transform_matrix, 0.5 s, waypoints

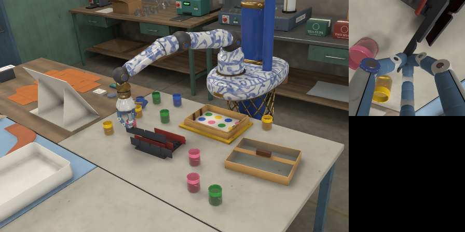R 691 -134 87, 0 0 -100, 99 12 0, 0, tips 0 -8 146, 5 5 145, -5 5 145. Base. Camera 1557 1038 887, -62 -62 -47, -68 73 -8
matrix: -0.115 0.993 -0.001 0.691 0.993 0.115 -0.003 -0.134 -0.003 -0.001 -1.000 0.087; gripper: 0.000; thumb: 0.000 -0.008 0.146; index: 0.005 0.005 0.145; middle: -0.005 0.005 0.145
base: 0.000 0.000 0.000

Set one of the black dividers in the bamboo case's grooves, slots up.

matrix: -0.099 0.995 0.001 0.612 0.995 0.099 -0.016 -0.095 -0.016 -0.001 -1.000 0.119; gripper: 0.033; thumb: 0.000 0.018 0.127; index: -0.024 -0.014 0.117; middle: 0.024 -0.014 0.117
